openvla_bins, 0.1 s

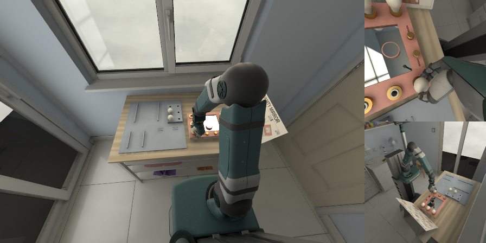R 84 54 831, -34 11 94, 45 89 6, 32, tips 6 23 123, 25 70 125, 5 69 124. Base. Head -5 52. Camera 1528, 0 -62 -79

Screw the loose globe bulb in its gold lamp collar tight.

128 128 128 128 128 128 129 129 121 128 128 134 128 128 134 128 128 128 128 128 128
